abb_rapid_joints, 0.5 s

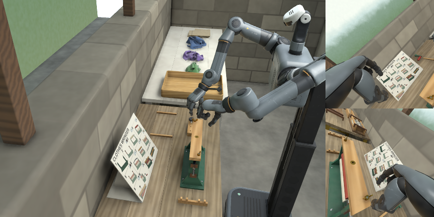R joints 109 34 -129 106 19 -17 109, 524 91 290, 3 4 -100, 67 74 5, 26, tips 17 17 123, 26 76 125, 6 44 75, -13 40 67. L joints 34 146 -72 119 24 30 83, 443 492 511, 28 -7 -96, -93 24 -28, 26, tips 16 -18 124, 26 -75 125, 6 -44 75, -13 -40 67. Torso joints 827. Base. Camera 396 1559 1225, 18 -83 -53, -97 -22 2
T_ROB_R: MoveAbsJ [109.1,34.2,-128.8,106.0,19.1,-17.0,109.2], vmax, fine, tool0;
T_ROB_R: g_MoveTo 25.8;
T_ROB_R: Set_thumb [17.0,17.5,123.5];
T_ROB_R: Set_index [26.1,75.6,125.2];
T_ROB_R: Set_middle [5.6,43.9,75.0];
T_ROB_R: Set_ring [-13.1,40.2,66.8];
T_ROB_L: MoveAbsJ [34.2,146.0,-71.8,119.4,23.9,29.8,82.7], vmax, fine, tool0;
T_ROB_L: g_MoveTo 25.5;
T_ROB_L: Set_thumb [16.4,-17.7,123.9];
T_ROB_L: Set_index [26.1,-75.5,124.7];
T_ROB_L: Set_middle [5.6,-44.0,74.6];
T_ROB_L: Set_ring [-13.1,-40.3,66.6];
Set_torso [826.6];
Set_base [0.0,0.0,0.0];

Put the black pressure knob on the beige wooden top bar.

T_ROB_R: MoveAbsJ [109.2,34.3,-128.8,106.1,19.2,-17.1,109.2], vmax, fine, tool0;
T_ROB_R: g_MoveTo 60.9;
T_ROB_R: Set_thumb [16.9,-5.1,123.6];
T_ROB_R: Set_index [28.2,99.3,125.4];
T_ROB_R: Set_middle [5.6,68.8,116.8];
T_ROB_R: Set_ring [-13.1,40.2,67.6];
T_ROB_L: MoveAbsJ [34.2,146.0,-71.7,119.4,23.9,29.8,82.8], vmax, fine, tool0;
T_ROB_L: Set_thumb [16.3,-17.6,123.8];
T_ROB_L: Set_index [25.9,-75.4,124.5];
T_ROB_L: Set_middle [5.6,-44.0,74.7];
T_ROB_L: Set_ring [-13.3,-40.2,66.7];
